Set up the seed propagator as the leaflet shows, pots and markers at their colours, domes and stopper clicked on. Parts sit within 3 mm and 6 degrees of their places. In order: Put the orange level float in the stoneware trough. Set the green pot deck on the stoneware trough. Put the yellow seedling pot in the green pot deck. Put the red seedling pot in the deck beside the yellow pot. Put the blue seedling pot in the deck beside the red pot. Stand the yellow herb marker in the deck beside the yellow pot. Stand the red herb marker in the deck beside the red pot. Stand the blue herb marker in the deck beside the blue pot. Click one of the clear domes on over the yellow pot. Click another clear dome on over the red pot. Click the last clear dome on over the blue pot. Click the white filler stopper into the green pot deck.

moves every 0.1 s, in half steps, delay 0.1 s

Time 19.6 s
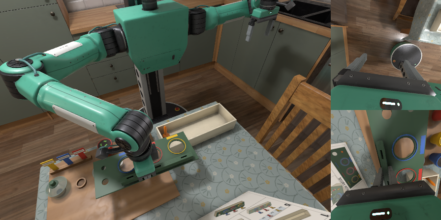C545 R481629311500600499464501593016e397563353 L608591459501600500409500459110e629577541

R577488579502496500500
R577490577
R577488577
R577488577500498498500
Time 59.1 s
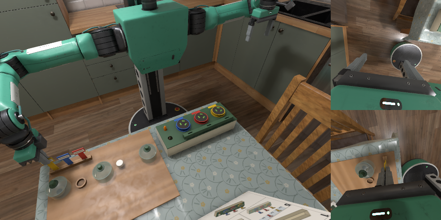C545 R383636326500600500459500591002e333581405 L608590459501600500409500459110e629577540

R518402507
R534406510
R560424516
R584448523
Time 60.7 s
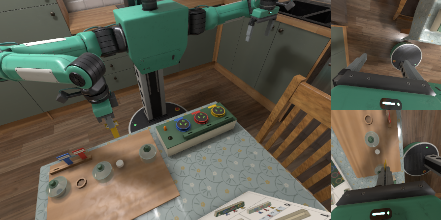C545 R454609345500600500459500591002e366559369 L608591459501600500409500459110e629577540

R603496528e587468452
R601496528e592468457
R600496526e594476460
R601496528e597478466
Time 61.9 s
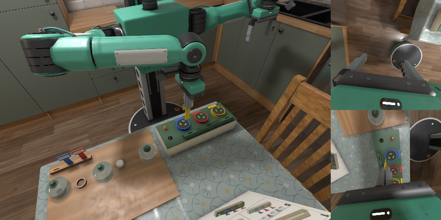C545 R518608363500600500459500591002e425546353 L609591459501600500409500459110e629577541

R601496528e604500514
R599496529e603502520
R598496527e600506525
R596500525e597510529
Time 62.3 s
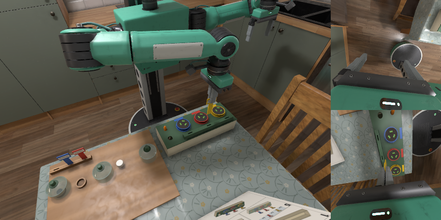C545 R543608370500600500459499591002e453546358 L609591459501600500409500459110e629577541

R577518523e580518524
R553534515500498498500e558524516
R525534506
R505526503
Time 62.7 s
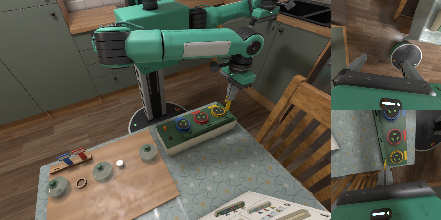C545 R559613374500600501458499591002e465550362 L609591459501600499409500459110e629577540

R496514503
hold
hold
hold
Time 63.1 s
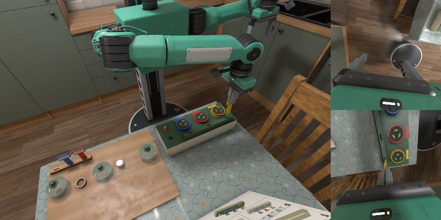C545 R559616374501600501458500591002e465551361 L608591459501600499409500459110e629577540

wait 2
R496498499
hold
R496498499
hold
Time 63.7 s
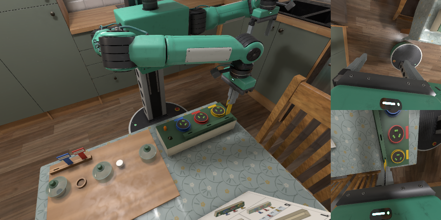C545 R559616374500600501458500591002e465551361 L609591459501600499409500459110e629577541

hold
hold
R498502500
R500508498
R498510498
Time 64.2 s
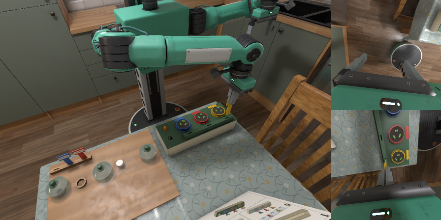C545 R559616374500600501458500591002e465551361 L609591459501600499409500459110e629577540

R498510500
hold
hold
R496500501
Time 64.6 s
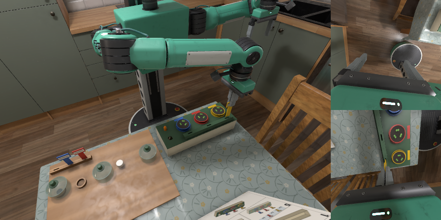C545 R559618373500600501458500591002e466552361 L609591459501600499409500459110e629577540

hold
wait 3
R498500502
R498502502
R498506500
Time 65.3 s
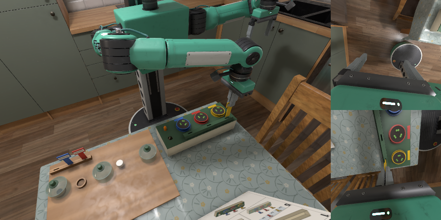C545 R559618373500600501458500591002e465552361 L609591459501600499409500459110e629577540

R496508501
R496510501
R498508500
R498508500
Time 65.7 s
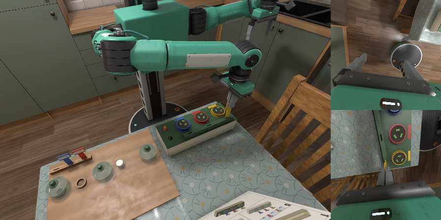C545 R559621373500600501458500591002e466553361 L609591459501600499409500459110e629577540

R498508502
R498508502
R498508500
R496508501
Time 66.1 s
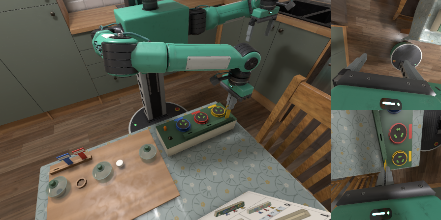C545 R559623374500600501458500591002e466554360 L609591459501600499409500459110e629577540

R496510501
R498510500
R498506500
hold
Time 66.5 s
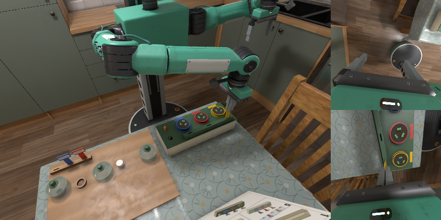C545 R559625373501600501458500591002e466556360 L609591459501600499409500459110e629577540

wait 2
R496498503500500500514
hold
R498498500
R498498500
hold
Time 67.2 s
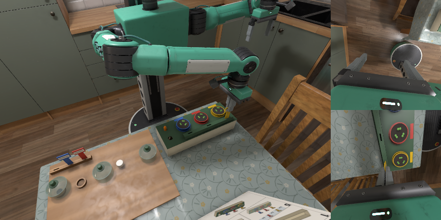C545 R559626373500600501458500591003e466556360 L609591459501600499409500459110e629577540

hold
hold
hold
hold
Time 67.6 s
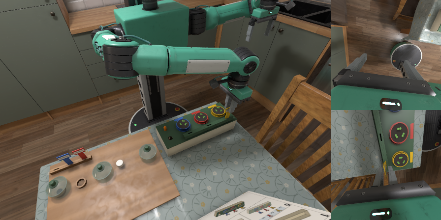C545 R559626373500600501458500591016e466556360 L609591459501600499409500459110e629577540

R498482500
R492466499
R462458495
R430458486
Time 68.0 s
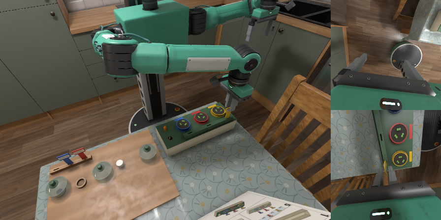C545 R558622373500600501458500591016e465554360 L609591459500600500409500459110e629577540

R409470480
R396490478e408486476
R394500477
R394502477500502502503
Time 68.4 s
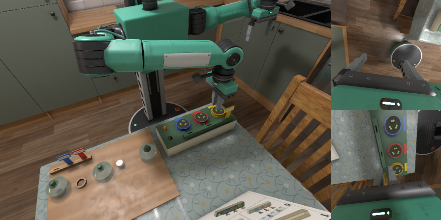C545 R538617368501600500458500591016e442549354 L608591459500600499409500459110e629577540

R392502479
R392502479
R392502477e398502498
R394502477e397502504
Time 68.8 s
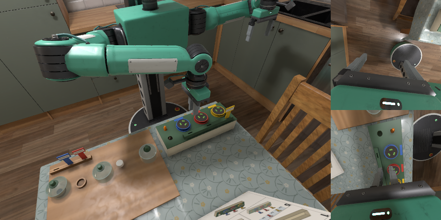C545 R518617364500600500459500591019e425550352 L609591459500600499409500459110e629577541

R394502477
R394502477
R392502477
R392502479e397516527
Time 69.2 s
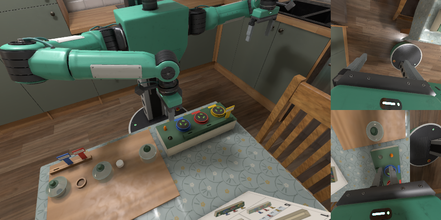C545 R496618358500600500459500591019e402552354 L609591459500600499409500459110e629577541

R394502479e400516532
R394502479e401520538
R394502477e404528542
R394502477e409528547
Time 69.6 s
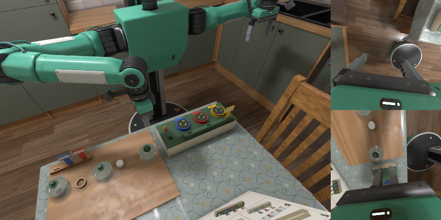C545 R473619353500600500459500591019e379556361 L608591459500600499409500459110e629577541

R394502479e414528552
R394502479e419530555
R394504479e423532559
R394504477500502500503
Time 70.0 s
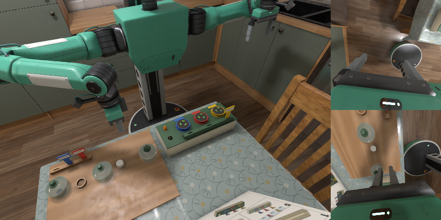C545 R450619348500600500459500591019e359563373 L608590459500600499409500459110e629577541

R394502477
R394502479
R394506479
R399512480
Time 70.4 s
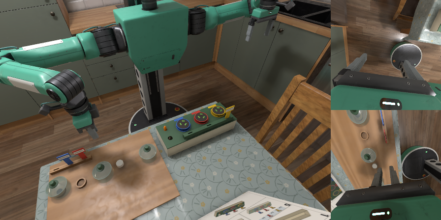C545 R427620342501600500460500591022e345571387 L608590459501600500409500459110e629577541

R418526482
R439538489
R468534494
R490522500
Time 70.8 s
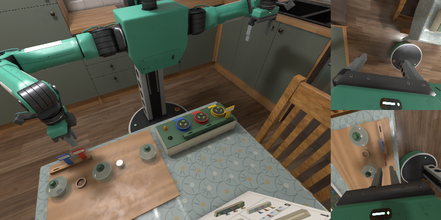C545 R409626338501600500459500591022e337577398 L608590459501600499409500459110e629577541

R500512502
R500506502
R500502502
hold
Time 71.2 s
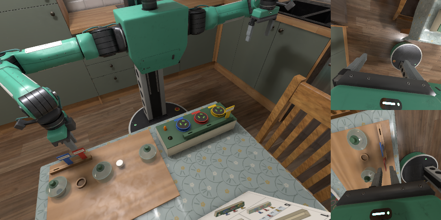C545 R408629337500600500460500591022e337578398 L608590459501600500409500459110e629577541

hold
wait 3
R502498502
hold
hold
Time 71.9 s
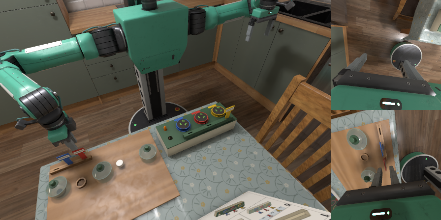C545 R408629338500600500460500591022e337578398 L608590459501600500409500459110e629577541

hold
R498508502
R498520502
R500534502
R500542502
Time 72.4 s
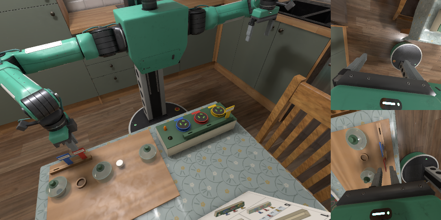C545 R408632338500600500460500591022e337578398 L608590459501600500409500459110e629577541

R500534500
R498520500500500500497
R498510502
R500506502
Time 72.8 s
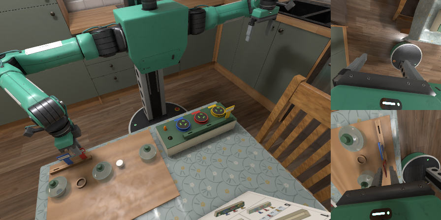C545 R408639337500600500460500591019e337578398 L608590459501600500409500459110e629577541

hold
hold
R498498502500500500481
hold
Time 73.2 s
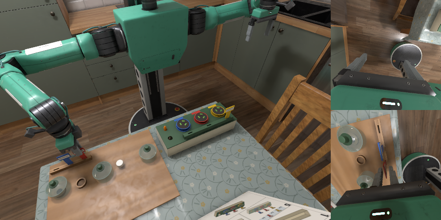C545 R409640337500600500460500591019e337579398 L608590459501600500409500459110e629577541

hold
hold
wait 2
R500482502
R504464501
